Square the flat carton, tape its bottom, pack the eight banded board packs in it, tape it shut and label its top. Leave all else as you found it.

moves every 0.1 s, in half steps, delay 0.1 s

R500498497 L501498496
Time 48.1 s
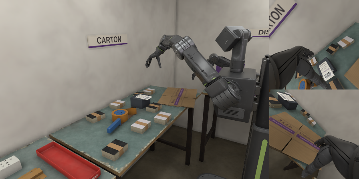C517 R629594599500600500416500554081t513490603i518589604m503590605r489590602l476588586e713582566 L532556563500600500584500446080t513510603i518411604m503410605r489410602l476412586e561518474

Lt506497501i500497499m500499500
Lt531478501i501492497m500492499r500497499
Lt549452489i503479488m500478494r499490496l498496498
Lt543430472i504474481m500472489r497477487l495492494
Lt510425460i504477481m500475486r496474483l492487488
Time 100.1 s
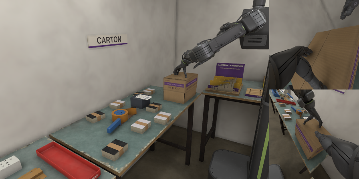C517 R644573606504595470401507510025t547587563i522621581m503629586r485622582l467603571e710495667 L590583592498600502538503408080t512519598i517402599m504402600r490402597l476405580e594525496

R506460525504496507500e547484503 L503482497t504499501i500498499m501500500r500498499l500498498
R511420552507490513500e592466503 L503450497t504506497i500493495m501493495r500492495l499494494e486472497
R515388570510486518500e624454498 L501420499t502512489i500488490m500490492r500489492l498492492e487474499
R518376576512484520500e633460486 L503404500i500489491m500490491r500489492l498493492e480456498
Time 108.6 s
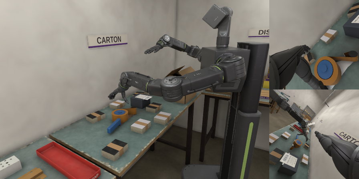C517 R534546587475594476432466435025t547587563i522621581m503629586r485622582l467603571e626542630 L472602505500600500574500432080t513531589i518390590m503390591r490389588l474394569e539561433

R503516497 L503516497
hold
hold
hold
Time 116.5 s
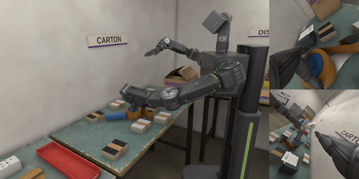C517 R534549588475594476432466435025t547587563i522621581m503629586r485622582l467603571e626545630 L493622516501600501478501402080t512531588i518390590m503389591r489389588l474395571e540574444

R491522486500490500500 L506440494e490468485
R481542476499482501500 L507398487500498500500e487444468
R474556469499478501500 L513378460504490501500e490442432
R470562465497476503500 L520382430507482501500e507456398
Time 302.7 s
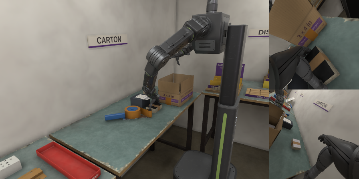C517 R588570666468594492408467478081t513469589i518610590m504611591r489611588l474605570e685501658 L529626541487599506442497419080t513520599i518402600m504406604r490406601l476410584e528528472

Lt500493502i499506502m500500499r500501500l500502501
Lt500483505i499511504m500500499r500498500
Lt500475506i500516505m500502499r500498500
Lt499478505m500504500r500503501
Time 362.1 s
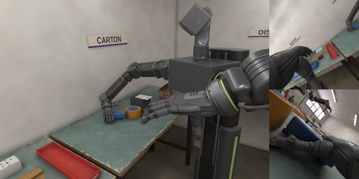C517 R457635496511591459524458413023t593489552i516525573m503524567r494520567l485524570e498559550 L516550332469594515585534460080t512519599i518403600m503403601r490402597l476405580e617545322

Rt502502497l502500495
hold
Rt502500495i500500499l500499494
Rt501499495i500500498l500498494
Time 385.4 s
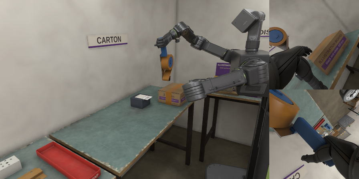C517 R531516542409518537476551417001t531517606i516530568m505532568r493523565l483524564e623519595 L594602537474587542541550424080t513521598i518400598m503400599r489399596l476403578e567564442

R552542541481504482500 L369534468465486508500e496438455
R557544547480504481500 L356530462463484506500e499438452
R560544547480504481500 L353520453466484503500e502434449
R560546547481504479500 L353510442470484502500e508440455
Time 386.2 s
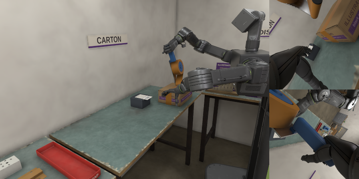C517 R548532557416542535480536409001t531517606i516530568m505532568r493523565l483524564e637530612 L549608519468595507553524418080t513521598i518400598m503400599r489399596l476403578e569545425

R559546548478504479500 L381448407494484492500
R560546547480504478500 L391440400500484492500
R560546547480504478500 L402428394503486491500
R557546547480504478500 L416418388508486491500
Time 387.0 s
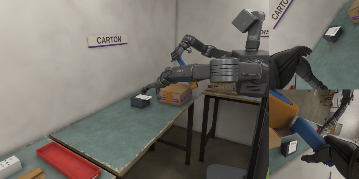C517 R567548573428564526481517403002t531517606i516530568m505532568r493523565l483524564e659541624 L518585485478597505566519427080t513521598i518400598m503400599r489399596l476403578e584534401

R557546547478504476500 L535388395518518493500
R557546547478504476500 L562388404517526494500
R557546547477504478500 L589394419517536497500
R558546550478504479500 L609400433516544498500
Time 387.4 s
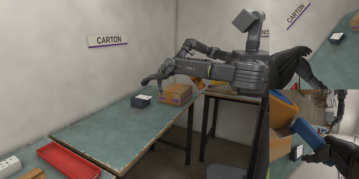C517 R576557580436574519480507402002t531517606i516530568m505532568r492523565l483524564e671545626 L524567468482597517560525424080t513521598i518400598m503400599r489399596l476403578e598538388

R558546550478504479500 L623408444514550503500
R555542547481504479500 L625418454514550505500
R540530533486504483500 L594442469511538505500
L555470483
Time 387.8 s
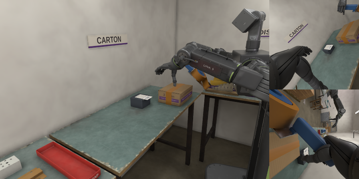C517 R585565588443582511478498402002t531517606i516530568m505532568r492523565l483524564e682547626 L542552460486594530538533414080t513521598i518400598m503400599r489399596l476403578e609545381

hold
hold
hold
R504496499499500496500
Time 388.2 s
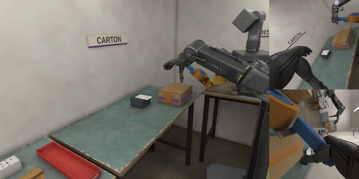C517 R586566590445583510477497403002t531517606i516530568m505532568r492523565l483524564e683547626 L546549458487594533532535412080t513521598i518400598m503400599r489399596l476403578e610546380

R504496499
R504496499497500494500
hold
R501498499
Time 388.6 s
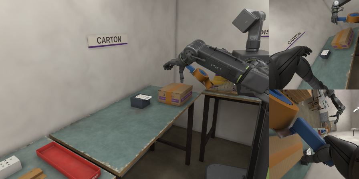C517 R587566590446583510477496403002t531517606i516530568m505532568r492523565l483524564e683547626 L547549458488594532532535412080t513521598i518400598m503400599r489399596l476403578e610546380

hold
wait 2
R506498500 L503498497
hold
hold
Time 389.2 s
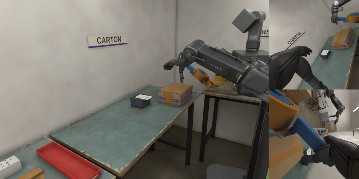C517 R587566590446584509477496403002t531517606i516530568m505532568r492523565l483524564e683547626 L547549458488594532532535412080t513521598i518400598m503400599r489399596l476403578e610546380

hold
hold
B504502505
B512505514
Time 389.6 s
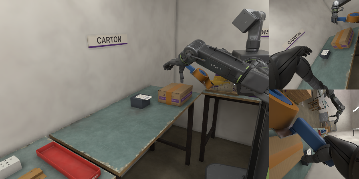C517 R586566589446584509478496403002t531517606i516530568m505532568r492523565l483524564e682547626 L547549458487594532533535412080t513521598i518400598m503400599r489399596l476403578e610546380

B521509523
B528513532
B535517541
B541520549
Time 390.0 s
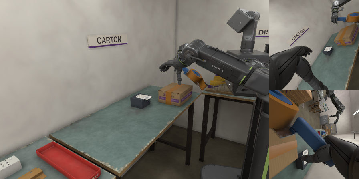C517 R565567580445584504487496401002t531517606i516530568m505532568r492523565l483524564e656547625 L538549445485594531541534415080t513521598i518400598m503400599r489399596l476403578e608546373

B547523556
B552525561
B555527566
B557529569
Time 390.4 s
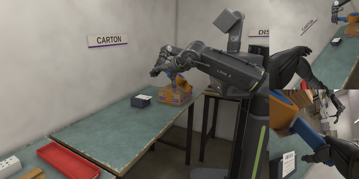C517 R527567555446584494505496400002t531517606i516530568m505532568r492523565l483524564e608547616 L525549417479594528555534424080t513521598i518400598m503400599r489399596l476403578e607546359

B559531571
B560531571
B559530570
B557528568
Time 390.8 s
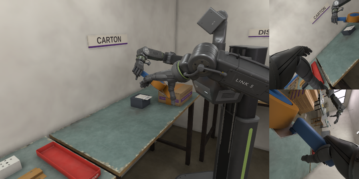C517 R488567516448584483526496404002t531517606i516530568m505532568r492523565l483524564e555547594 L516549381474594523570535438080t513521598i518400598m503400599r489399596l476403578e609546343

B554527564
R506496503500500497500 B550525559
B544522553
B539519547
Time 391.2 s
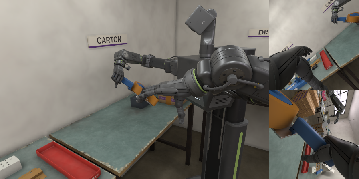C517 R463567478452584473543496410002t531517606i516530568m505532568r492523565l483524564e515547567 L515550350470594518581535452080t513521598i518400598m503400599r489399596l476403578e614546330

R506496503 B533515539
B525511530
B517508520
B509504510
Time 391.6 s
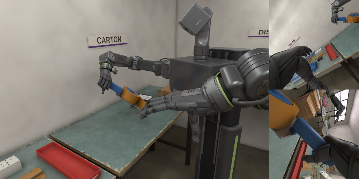C517 R453567456455584469552496415002t531517606i516530568m505532568r492523565l483524564e496547550 L517550334469594515585535460080t513521598i518400598m503400599r489399596l476403578e617546324

hold
hold
hold
hold
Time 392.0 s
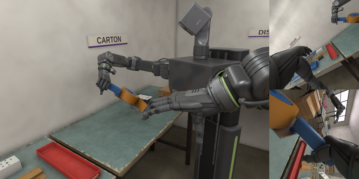C517 R453566456455583468552496415002t531517606i516530568m505532568r492523565l483524564e495547549 L517549334468594514585535460080t513521598i518400598m503400599r489399596l476403578e617546323

hold
hold
hold
hold
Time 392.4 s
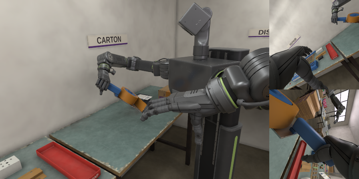C517 R453567455455584468552496415002t531517606i516530568m505532568r492523565l483524564e495547549 L517549334469594514585535460080t513521598i518400598m503400599r489399596l476403578e617546323

hold
hold
hold
R504524540501502482500
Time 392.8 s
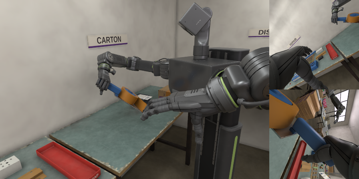C517 R453567455455584468552496415002t531517606i516530568m505532568r492523565l483524564e495547549 L517549334469594514585535460080t513521598i518400598m503400599r489399596l476403578e617546323

R504552579499504466500
R503574612498506453500
R504580623498508451500
R505584624498508451500
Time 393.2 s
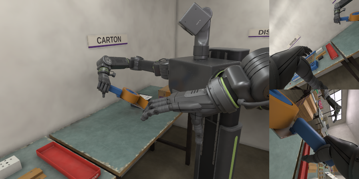C517 R453577470471590468548484414002t531517606i516530568m505532568r492523565l483524564e503548555 L517549334468594514585535460080t513521598i518400598m503400599r489399596l476403578e617546323

R504584623499508449500
R504586623498508448500
R504588620499506449500
R505596607499506455500
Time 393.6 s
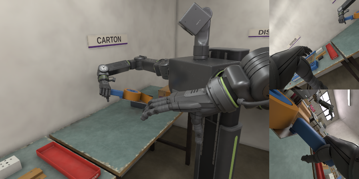C517 R454592490495594466538471412002t531516606i516530568m505532568r492523565l483524564e509548558 L517549334468594514585535460080t513521598i518400598m503400599r489399596l476403578e617546323

R504604588499504463500
R504616557501502473500
R505624530
R504614513
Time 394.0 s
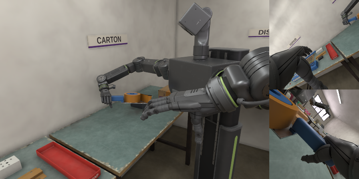C517 R454610501509593464532464412002t531516606i516530568m505532568r492523565l483524564e505551556 L517549334468594514585535460080t513521598i518400598m503400599r489399596l476403578e617546323

R504594504
R504558501
hold
hold
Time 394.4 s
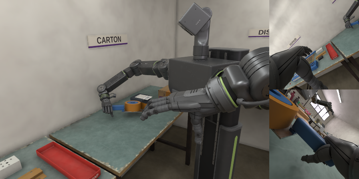C517 R455623502510593465531464412002t531516606i516530568m505532568r492523565l483524564e502555554 L517549334469594514585535460080t513521598i518400598m503400599r489399596l476403578e617546323

hold
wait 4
R501494499
hold
hold
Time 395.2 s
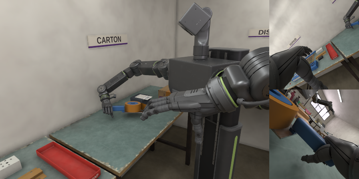C517 R455623501509593465531464412002t531516606i516530568m505532568r492523565l483524564e502556554 L517549334469594514585535460080t513521598i518400598m503400599r489399596l476403578e617546323

hold
R501496501t508494499
Rt517484495
Rt517480493
Rt520483488
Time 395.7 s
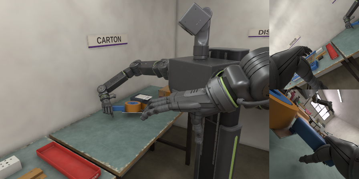C517 R454623501509593465531464412014t541504604i516530568m505532568r492523565l484524564e502556554 L517549334469594514585535460080t513521598i518400598m503400599r489399596l476403578e617546323

Rt523490483
Rt524501483
Rt518511489
Rt510509496
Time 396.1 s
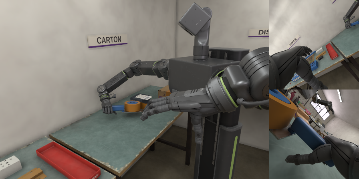C517 R454623501509593465531464412023t569495586i516529568m505531568r492523565l484524564e502556554 L517549334469594514585535460080t513521598i518400598m503400599r489399596l476403578e617546323

Rt505507499
Rt503506500
Rt504507498
Rt503508498
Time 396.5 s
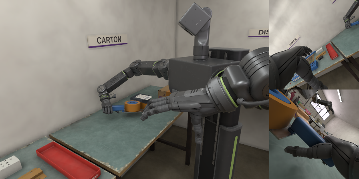C517 R454623501509593465531464412014t576504583i516529568m505531568r493523565l484524564e502556554 L517549334469594514585535460080t513521598i518400598m503400599r489399596l476403578e617546323

hold
hold
Rt511493485
Rt513485478
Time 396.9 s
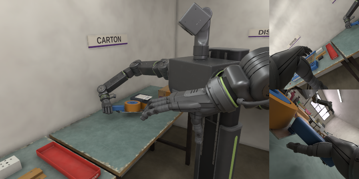C517 R454623501509593465531464412007t579510581i516529567m505531568r493523565l483524564e502556554 L517549334469594514585535460080t513521598i518400598m503400599r489399596l476403578e617546323

Rt513485475
Rt510492476
Rt508503480
Rt508513483
